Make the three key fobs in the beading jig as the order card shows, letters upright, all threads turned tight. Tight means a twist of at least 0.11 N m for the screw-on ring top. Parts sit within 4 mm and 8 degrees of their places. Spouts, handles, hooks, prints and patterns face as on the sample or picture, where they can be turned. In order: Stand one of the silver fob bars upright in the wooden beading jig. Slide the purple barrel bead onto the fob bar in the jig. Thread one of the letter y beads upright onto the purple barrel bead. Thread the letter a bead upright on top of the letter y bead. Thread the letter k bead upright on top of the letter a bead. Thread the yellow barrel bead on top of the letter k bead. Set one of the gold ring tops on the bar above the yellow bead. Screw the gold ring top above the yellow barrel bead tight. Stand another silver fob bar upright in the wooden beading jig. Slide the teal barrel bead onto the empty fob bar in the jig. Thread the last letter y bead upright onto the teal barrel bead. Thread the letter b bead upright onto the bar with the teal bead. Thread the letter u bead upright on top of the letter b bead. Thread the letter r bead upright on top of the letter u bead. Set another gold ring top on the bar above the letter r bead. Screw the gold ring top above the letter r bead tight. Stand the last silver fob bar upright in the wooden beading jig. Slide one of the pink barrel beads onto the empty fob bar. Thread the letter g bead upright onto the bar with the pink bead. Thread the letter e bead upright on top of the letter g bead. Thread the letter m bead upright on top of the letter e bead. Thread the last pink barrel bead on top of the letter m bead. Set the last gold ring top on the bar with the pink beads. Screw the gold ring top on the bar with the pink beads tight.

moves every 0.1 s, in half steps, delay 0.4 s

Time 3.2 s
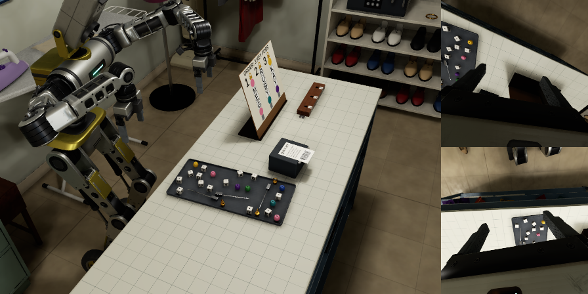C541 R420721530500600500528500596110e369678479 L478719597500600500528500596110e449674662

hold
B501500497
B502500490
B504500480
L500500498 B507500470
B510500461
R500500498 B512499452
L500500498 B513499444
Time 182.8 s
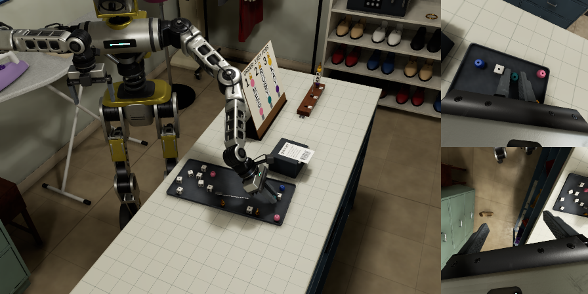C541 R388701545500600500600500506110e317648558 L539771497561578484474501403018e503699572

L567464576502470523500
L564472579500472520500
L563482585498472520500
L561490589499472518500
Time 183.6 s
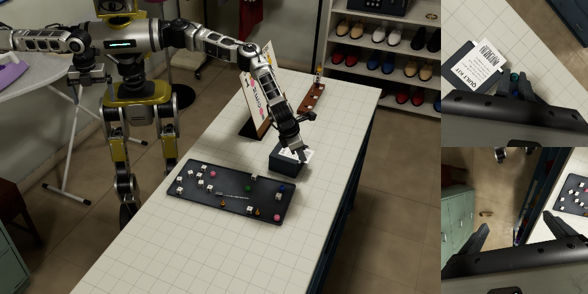C541 R388701545500600500600500506110e317648558 L565750525537593505513500401018e521687589

L542506600497474506500
L540506601497476504500
L537506605500476502500
L533506604500476500500
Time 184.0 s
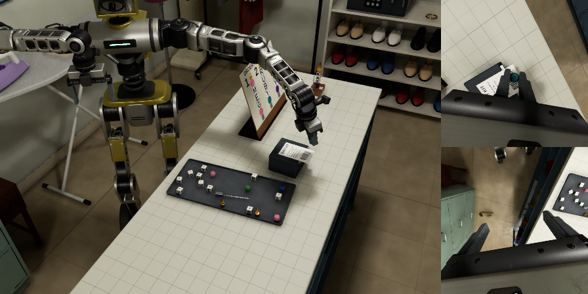C541 R388701545500600500600500506110e317648558 L577750546525596509533501406018e527685602

L529506605503476496500
L526504609505476495500
L524502610505478493500
L520500610507478493500
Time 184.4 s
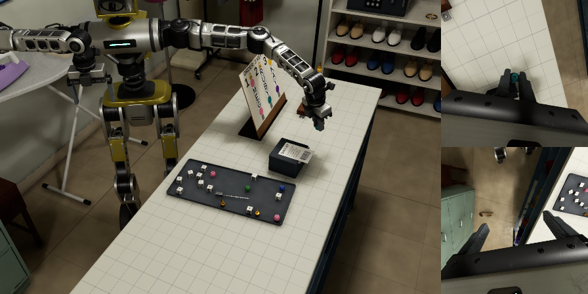C541 R388701545500600500600500506110e317648558 L586751568520597512550500413018e530683617

L516498611510478492500e495484560
L513496612512478490500
L509494614514478488500
L507490615517478487500
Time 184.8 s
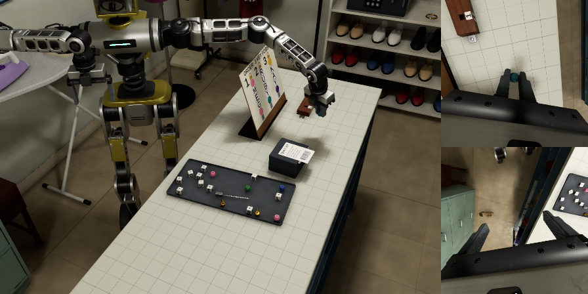C541 R388701545500600500600500506110e317648558 L591752591521596518565500424018e531679631

L503486615519478485500
L501482614521478486500
L500480610523480486500e485480534
L497478603523480486500e489486528
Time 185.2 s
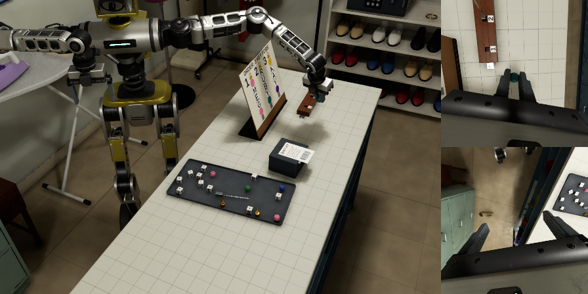C541 R388701545500600500600500506110e317648558 L594751616524592530577501436018e529675643

L495482578518484489500
L496488552511490494500
L497494524507496497500
hold
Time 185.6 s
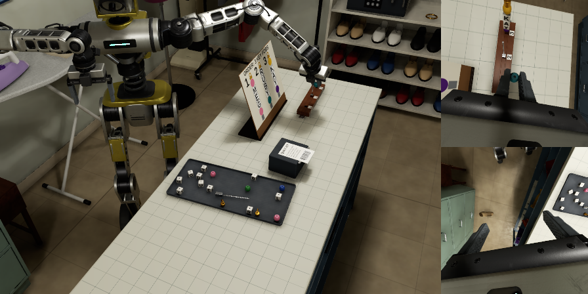C541 R388701545500600500600500506110e317648558 L594747641528583548586501449018e526670652

hold
hold
hold
L508502512
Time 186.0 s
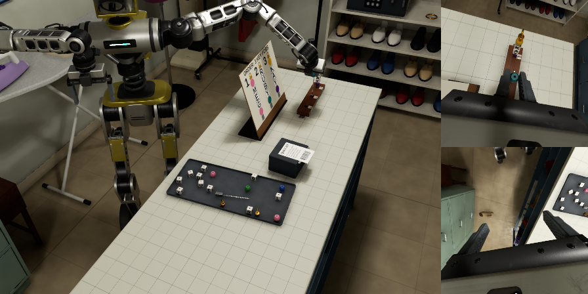C541 R388701545500600500600500506110e317648558 L594744653528577558590500456018e524668655

L514502523
L511504518
L503510507
L500522500
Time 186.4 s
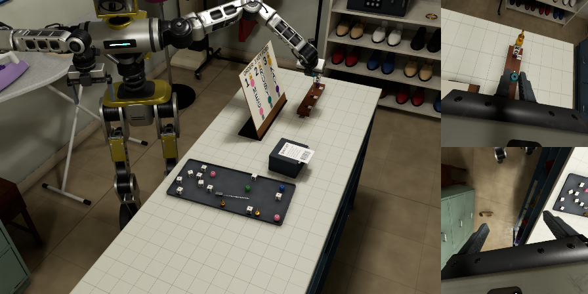C541 R388701545500600500600500506110e317648558 L594745653528577558590500456018e524668654

L500534500
L500556500
L500574500
L500580500
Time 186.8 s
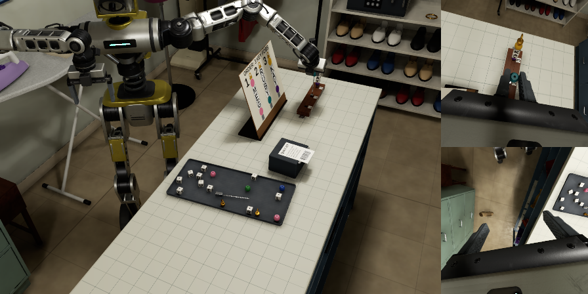C541 R388701545500600500600500506110e317648558 L595746656528577558590500456018e525668654

L500574502
L500554500
L500532500
L500514500
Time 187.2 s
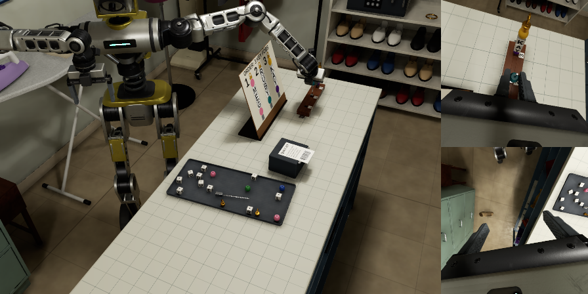C541 R388701545500600500600500506110e317648558 L596760657528576558590500456018e527673649

hold
hold
L500502500
hold
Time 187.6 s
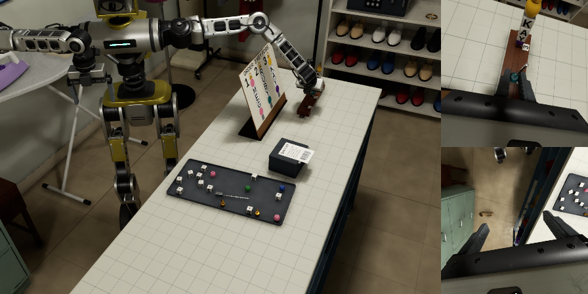C541 R388701545500600500600500506110e317648558 L596770657528576558590500456018e530678640

L500502500500500500512
hold
hold
hold
